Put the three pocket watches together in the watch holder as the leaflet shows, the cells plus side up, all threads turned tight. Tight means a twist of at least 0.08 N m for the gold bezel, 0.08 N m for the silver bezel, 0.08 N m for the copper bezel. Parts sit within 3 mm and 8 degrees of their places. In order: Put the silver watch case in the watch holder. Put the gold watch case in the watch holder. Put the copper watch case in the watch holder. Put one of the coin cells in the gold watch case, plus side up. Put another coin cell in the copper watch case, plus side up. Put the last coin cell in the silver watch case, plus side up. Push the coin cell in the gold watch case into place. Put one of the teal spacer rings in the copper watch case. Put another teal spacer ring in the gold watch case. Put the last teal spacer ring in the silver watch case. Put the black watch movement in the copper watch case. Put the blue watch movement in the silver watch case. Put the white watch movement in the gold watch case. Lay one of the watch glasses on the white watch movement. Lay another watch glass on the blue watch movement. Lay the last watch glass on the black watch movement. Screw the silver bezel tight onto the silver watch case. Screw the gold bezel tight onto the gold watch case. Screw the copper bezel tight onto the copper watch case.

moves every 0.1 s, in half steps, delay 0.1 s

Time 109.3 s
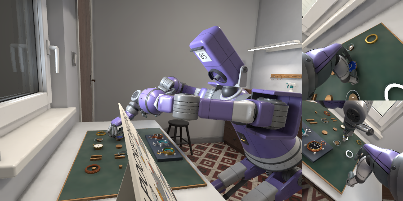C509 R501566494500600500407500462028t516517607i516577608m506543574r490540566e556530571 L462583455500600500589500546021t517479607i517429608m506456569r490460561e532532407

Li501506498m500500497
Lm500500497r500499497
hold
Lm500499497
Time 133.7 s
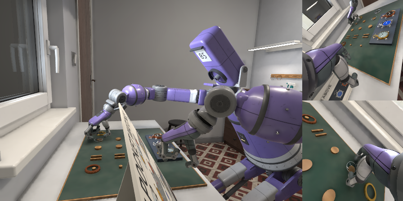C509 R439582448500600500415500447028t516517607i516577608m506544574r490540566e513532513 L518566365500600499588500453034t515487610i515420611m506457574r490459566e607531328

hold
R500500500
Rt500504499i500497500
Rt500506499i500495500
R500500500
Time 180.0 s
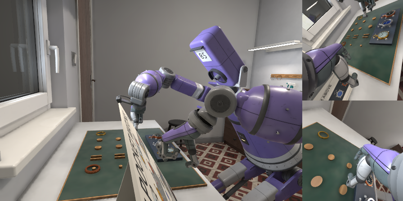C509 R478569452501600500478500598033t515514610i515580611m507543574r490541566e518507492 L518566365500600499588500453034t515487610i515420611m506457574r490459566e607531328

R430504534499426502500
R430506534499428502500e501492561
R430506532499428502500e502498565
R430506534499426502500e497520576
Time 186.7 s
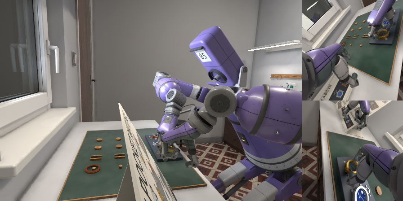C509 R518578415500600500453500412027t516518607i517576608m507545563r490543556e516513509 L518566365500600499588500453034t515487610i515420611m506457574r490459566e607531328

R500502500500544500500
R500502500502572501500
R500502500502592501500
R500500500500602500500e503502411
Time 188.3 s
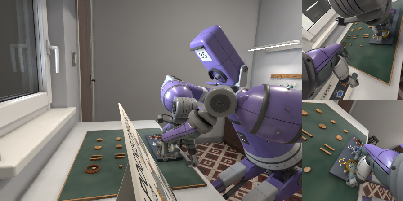C509 R519579414500600500490500599028t516517607i517576607m507545563r490543556e526518460 L518566365500600499588500453034t515487610i515420611m506457574r490459566e608530329

R498500501499606502500
R498500501500606500500e476540524
R498500501500604500500
R498502501500606500500
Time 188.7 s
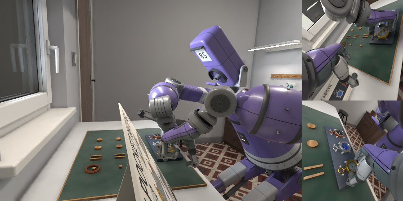C509 R519579414500600500561500580027t515517607i517576607m507545563r490543556e524523461 L518566365500600499588500453034t515487610i515420611m506457574r490459566e607530328

R498500501500606500500e463524577
R499502502498606499500
R497500503498602499500
R499500504498584499500
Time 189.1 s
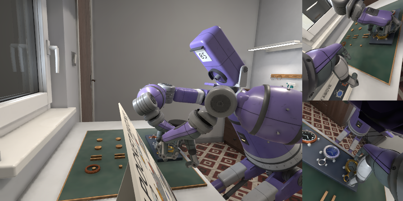C509 R519579414500600501599500516027t515518607i517576607m507545563r490543556e517528475 L518566365500600500588500453034t515487610i515420611m506457574r490459566e608531328

R499500502498562499500t503509498i501491497
R498500501500534500500
R498500501
R499500502499502502500
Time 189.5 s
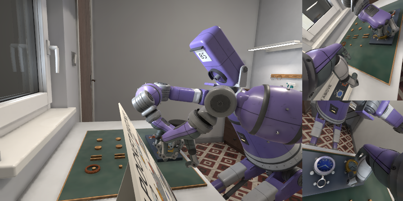C509 R519579414501600501595499470027t516518607i516576607m507545563r490543556e514527487 L518566365500600499588500453034t515487610i515420611m506457574r490459566e607531328

hold
hold
hold
R498500501t500507498i501493498
R498498501t500502500i500498500
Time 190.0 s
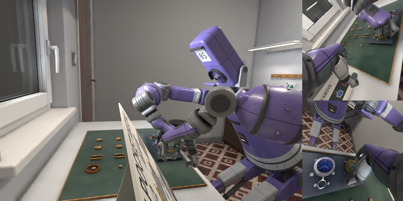C509 R519579415500600501595500469027t517518607i516576607m507545563r490543556e514527488 L518566365500600499588500453034t515487610i515420611m506457574r490459566e607531328

R498496501t500499500i500501500
R498494501498496501500t500498500i500501500
R500496500498478499500t500497500i500502500
R500496500500456500500t499496503i499503503m500499503r500499502
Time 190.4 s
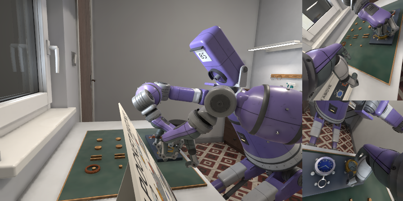C509 R518578415500600500597500475029t517516607i516577608m507545563r490543556e514527487 L518566365500600499588500453034t515487610i515420611m506457574r490459566e607531328

R502498499502426501500m500500506r500499505
R501500498499404502500t499498502m500500506r500499505
R501502498500394500500t499499500m500500506r500499506
R500500500500392500500m500499505r500499505e536488419
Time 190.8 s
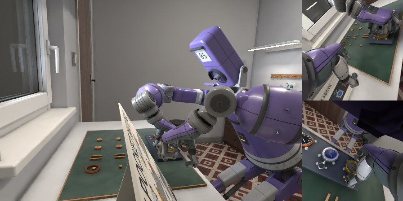C509 R518578415500600499594500535034t516513610i515580610m507544570r490541562e518528471 L518566365500600499588500453034t515487610i515420611m506457574r490459566e607531328

R502500501501392502500m500499504r500499504e538462432
R502498499501392502500e540446447
R500500500501394502500e531452463
R500500500500390500500
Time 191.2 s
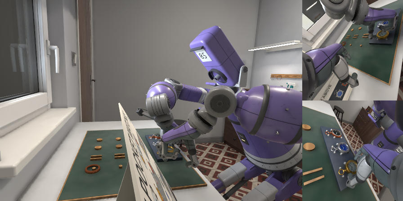C509 R518577415500600500544500590033t515513610i515580610m507543574r490540566e526519460 L518566365500600499588500453034t515487610i515420611m506457574r490459566e607531328

R500500500500390500500
R500500500500394500500e494488515
R500500500500394500500e481502528
R500500500500394500500
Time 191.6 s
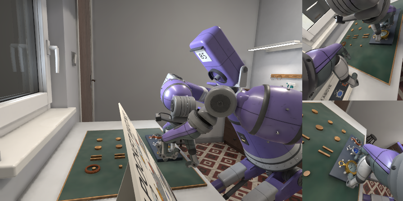C509 R518578415500600500477500597033t515513610i515580610m507543574r490540566e526516461 L518566365500600499588500453034t515487610i515420611m506457574r490459566e607531328

R500500500500392500500e481486543
R500500500500396500500e474500553 Le502500501
R500500500500394500500
R500500500500394500500e479480571
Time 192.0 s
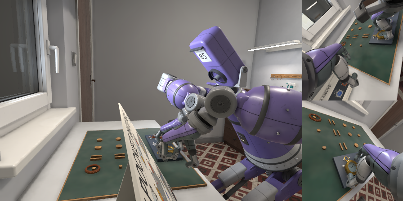C509 R518577414500600500411500545033t515513610i515580610m507543574r490540566e520515473 L518566365500600500588500453034t515487610i515420611m506457574r490459566e608530328

R502502501500394500500
R500500500500396500500e479498588
R499498502500416500500
R499500502500438500500t501503497i501498497
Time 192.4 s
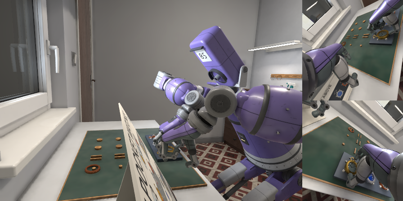C509 R518577415500600500403500477033t515513610i515580610m507543574r490540566e516513490 L518566365500600500588500453034t515487610i515420611m506457574r490459566e608530328

R500504500500466500500t500502500i500498500
R500508500t500502498i500499498
Rt501504498i501496499
R500504500t501504498
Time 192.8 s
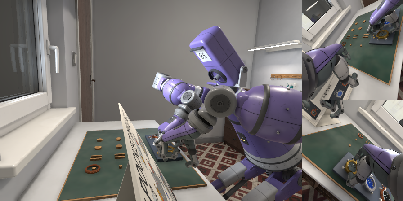C509 R518578414499600500407500462028t516516607i516577608m507543574r490540566e515514494 L518566365500600499588500453034t515487610i515420611m506457574r490459566e608530328

R500502500501500498500
hold
Rt500504499i500496499m500500499r500500499
Rt500506499i501494498m500500497r500500497
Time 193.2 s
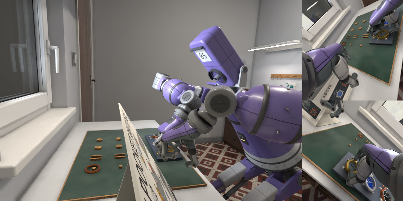C509 R519578415500600500407500462027t516517607i516576608m507543574r490540566e515515494 L518566365500600499588500453034t515487610i515420611m506457574r490459566e607530329

Rt500507499i501493498
Rm500500497r500500497
Rt500507498m500500497r500500497
R500502500500504500500m500500497
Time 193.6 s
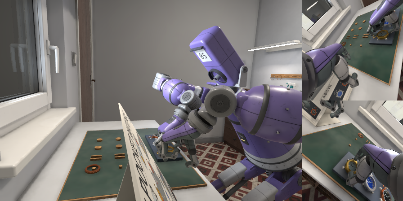C509 R519578414500600500407500462027t516518607i516576608m507543570r490541562e515515494 L518566365500600499588500453034t515487610i515420611m506457574r490459566e607530329

R500502500500522500500m500500497r500500497
R498502499500544500500
R498502499500572500500m500500497r500501497
R498502499500596500500
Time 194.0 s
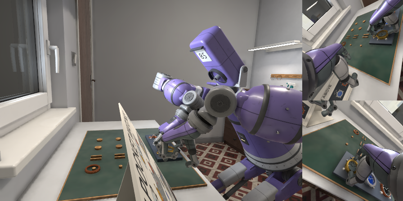C509 R519578415501600500402501482027t517518607i516576608m507543567r490541559e516514490 L518566365500600499588500453034t515487610i515420611m506457574r490459566e607530329

R498502499499606502500
R498502499501608502500i501492498m500501498r500501498
R498502499502610501500
R498502501500610500500e522518440
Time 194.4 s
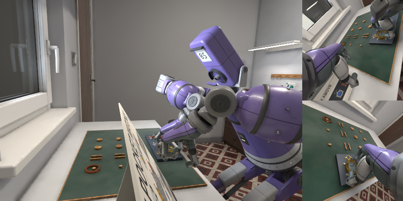C509 R519579414500600500421500562027t517518607i516576608m507544563r490542556e521518470 L518566365500600499588500453034t515487610i515420611m506457574r490459566e607530329

R498502501500608500500e525498449
R498500501502608501500e525490455
R498500501502610501500e523492465
R498500501500608500500e513500477
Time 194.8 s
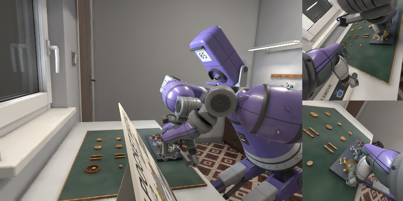C509 R519579414500600500485500599027t517518607i516576608m507544563r490542556e526518461 L518566365500600499588500453034t515487610i515420611m506457574r490459566e608530328

R498500501500610500500
R499500502500608500500
R499500502500610500500e476538524
R498500501500610500500
